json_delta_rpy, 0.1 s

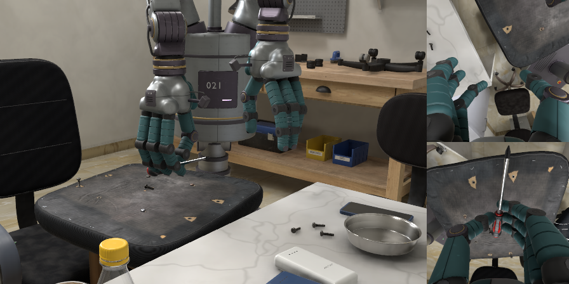R 781 -173 74, 2 3 -100, 74 -67 0, 15, tips 0 -22 231, 37 9 233, 0 21 235, -37 23 234. L 759 78 160, 0 -1 -100, -91 -42 0, 152, tips 0 76 232, 37 -117 235, 0 -104 235, -37 -43 235. Camera 2074 -178 461, -97 8 -25, 8 100 1

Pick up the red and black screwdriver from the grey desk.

{"right": {"position": {"x": -3.9, "y": -1.2, "z": -4.8}, "rotation": {"roll": -0.7, "pitch": 0.2, "yaw": 9.1}, "grip": 0.00}, "left": {"position": {"x": 0.3, "y": 0.5, "z": 0.4}, "rotation": {"roll": 0.0, "pitch": 0.1, "yaw": 0.1}, "grip": 0.75}}
